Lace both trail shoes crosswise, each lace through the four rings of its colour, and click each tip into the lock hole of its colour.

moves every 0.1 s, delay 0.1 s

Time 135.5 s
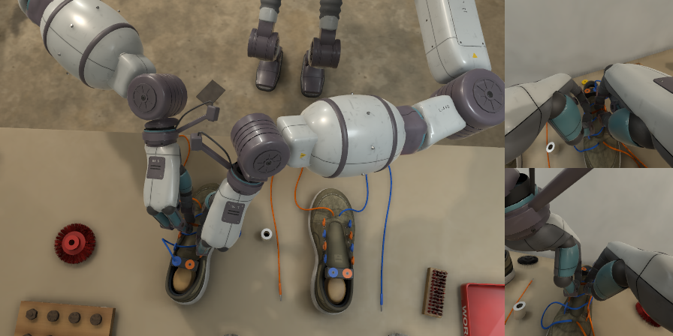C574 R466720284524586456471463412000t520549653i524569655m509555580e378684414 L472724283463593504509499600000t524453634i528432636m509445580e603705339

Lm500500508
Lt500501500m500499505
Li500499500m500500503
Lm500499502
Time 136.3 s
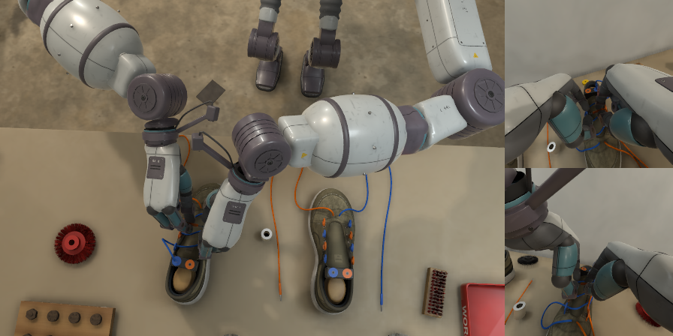C574 R466720284524586456471463412000t520549653i524569655m509555580e378684414 L473724283463593504509499600003t524459633i527424635m509446592e604705339

R499509500500499499500 L517506498
R498513500499498498500 L519510498
R498515500499499498500 L516512498
R499514500500499498500 L510510498
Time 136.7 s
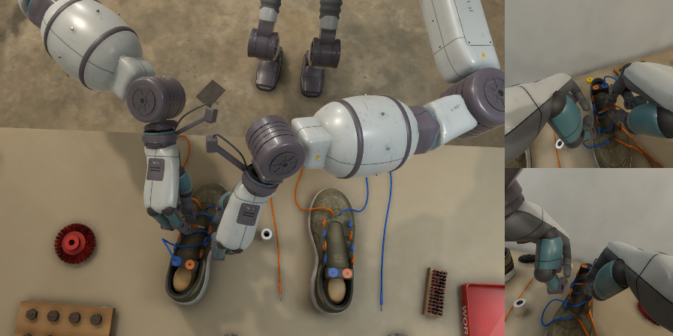C574 R466722284525586456472463412000t520549653i524569655m509555580e377687415 L479725282464593504509499600003t524459633i527424635m509445593e610707340

R501511500 L505507499
R501508500 L501504500
R501504500 L499502501
hold
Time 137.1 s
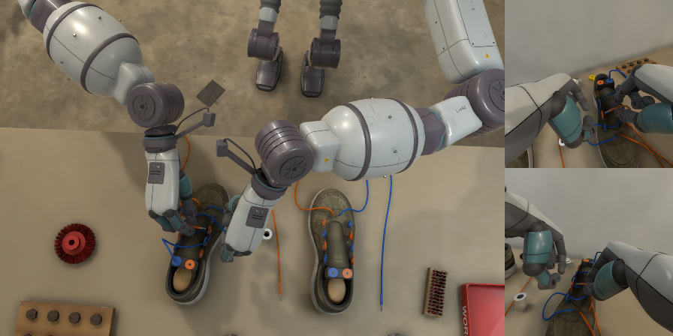C574 R466728284528585456472463411000t520549653i524569655m509555580e377690415 L483729282464593504509499600003t524459633i527424635m509445593e612709341

hold
R500501500499501499500 L498501499500501499500
R501502501498503497500 L497502499e498496499
R504502501499504497500e500502499 L495503500500501500500
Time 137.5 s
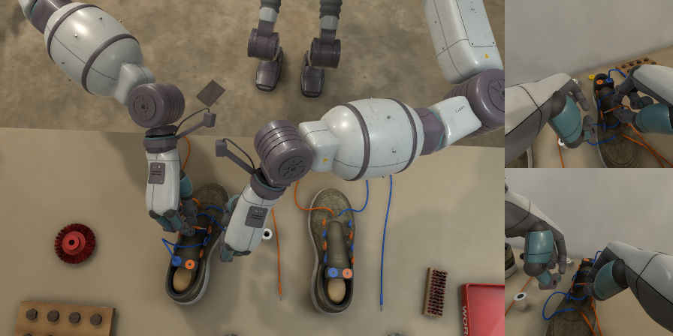C574 R466728284528585455471462412000t520549653i524569655m509555580e377690415 L482729282464593504509499600003t524459633i527424635m509445593e612709341

R506502500499503497500e503500495 L494504500500502500500
R509502499 L494505500
R510504498 L494507500
R509501498 L494505501
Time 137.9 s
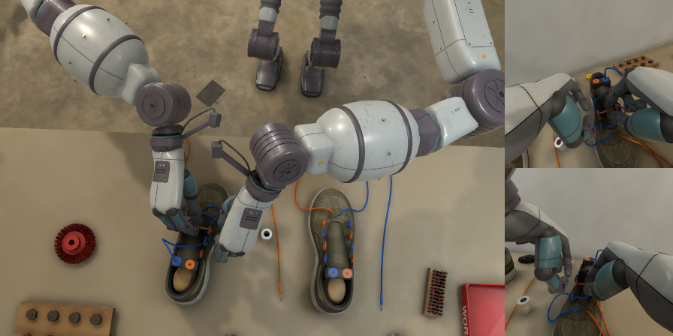C574 R468730284529583452466462414000t520549653i524569655m509555580e378691414 L480731282465593505511499599003t524459633i527424635m509445593e610709340

R506501499 L495506501
R504500500 L496505501
L497504501
hold
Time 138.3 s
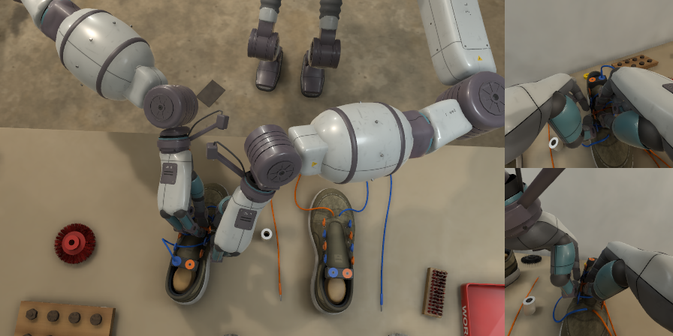C574 R471730284529583452466462414000t520549653i524569655m509555580e379692412 L478733282465593505511499599003t524459633i527424635m509445593e608711340

hold
L499500500
hold
L500500500
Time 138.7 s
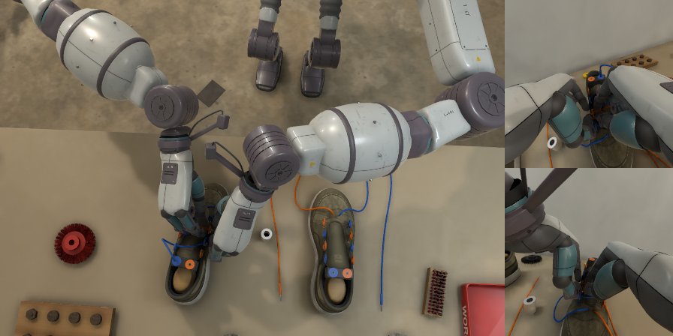C574 R472730284529583452466462414000t520549653i524569655m509555580e379692412 L477734282464593505511499599003t524459633i527424635m509445593e608711340

hold
Lt500497500i500503500
Lt500495500i500505500
hold
Lt500496500i500505500
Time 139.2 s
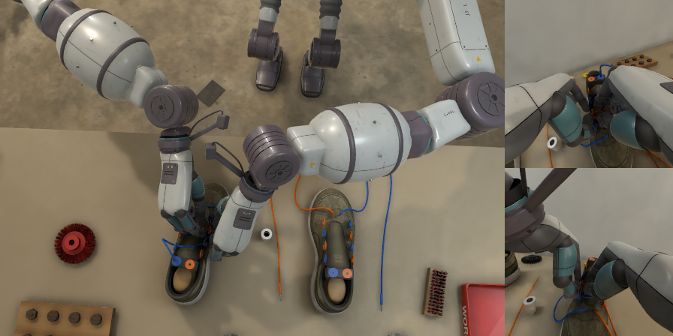C574 R472730284529583452466462414000t520549653i524569655m509555580e379692412 L477734282465593505511499599000t524456633i527428635m509445593e608711340

Lt500497500i500505500
Lt500497500i500505500
Lt500497500i501505500
Lt500496500i501505499
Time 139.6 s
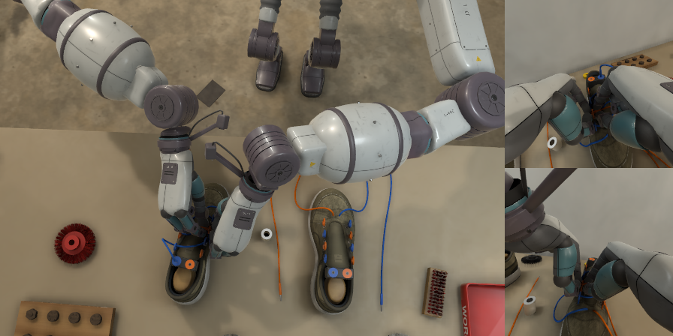C574 R472730284529583452466462414000t520549653i524569655m509555580e379692412 L477734282465593505511499599000t524452633i527433636m509445593e608711340

Lt500496500i500501500
Lt500499499i500502499
Lt501497498i501505497m500500498
Lm500500496
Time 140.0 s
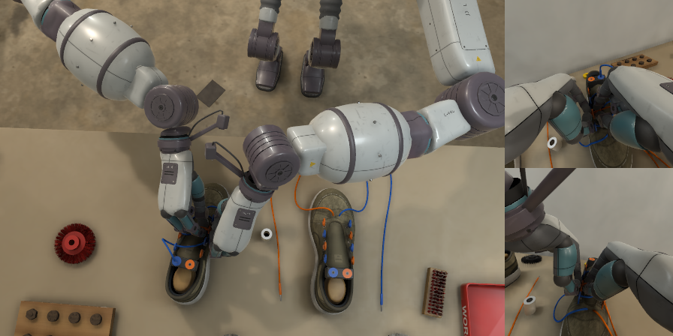C574 R472730284529583452466462414000t520549653i524569655m509555580e379692412 L477734282464593505511499599000t524451634i528434636m509445593e608711340

Lt501496498
Rt502512496i502487496 Li501505497m500500496
Rt502504498i501495498m500499505
Rt502495500i500503500m500499506 Lt501494497i501506496m500500496
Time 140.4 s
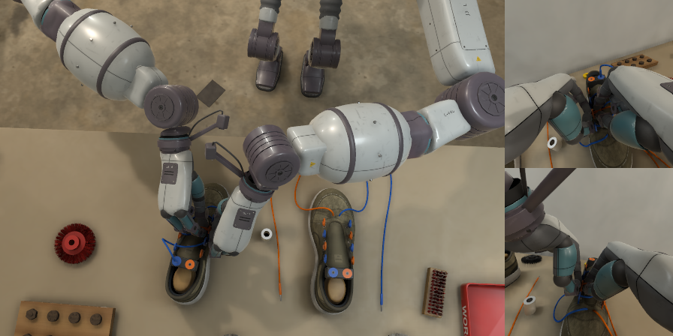C574 R472730284529583452466462414000t520549653i524569655m509555580e379692412 L477734282465593505511499599000t524451634i528435636m509445588e608711340

Rt501492500i499506500m500499508
Rt501492501i499506500 Lt501493497i501507496m500500496
Rt500495501i499505500
Rt500499500i500502500m500500503 Lt501496498i501505498
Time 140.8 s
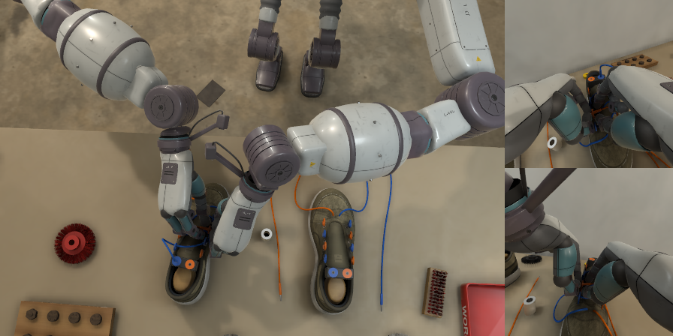C574 R472730284529583452466462414001t521542653i524574655m509554588e379692412 L477734282464593505511499599000t524451633i528435636m509445584e608711340

Lm500500501
R499499500i500499500m500500503
R498498501m500500503 Lt501494497i501506496
R496495502500501500500m500501502
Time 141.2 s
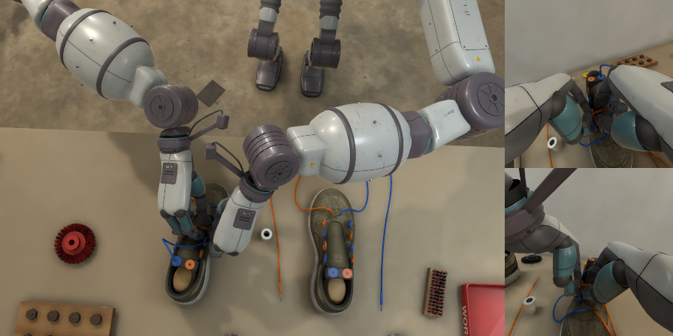C574 R471730284529583452466462414003t521541653i524575655m509554591e379692412 L477734282465593505511499599000t524451634i528435636m509445584e608711340

R494493504 Li501507496m500500499
R494491505 L502500500t501493496m500500498
R494492505 L504500500499499499500
R494493505 L506501499t502492496i502508495m500500498
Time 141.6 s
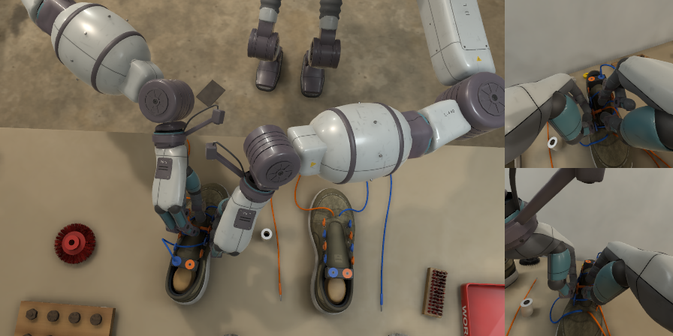C574 R469726285529583452466462414003t521541653i524575655m509555593e378691414 L478734282465593505511499599000t524451634i528435636m509445583e608711340

R494493504 L507501499500499499500t502491495i502509494m500500498
R495493504 L508501499500499499500
R495493504 L508500499500499499500m500499498
R495494503 L507500499500499499500
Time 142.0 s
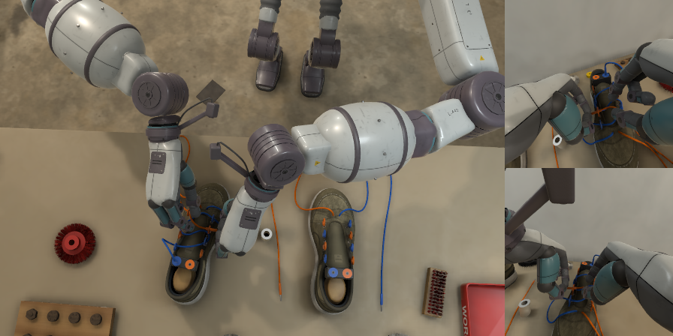C574 R467724287529583452466462414003t521541653i524575655m509555593e376689417 L481734282466594504509500600000t524451634i528435636m509445581e610711340

R496496502 L505500499500499499500
R498498501
L501501499
hold
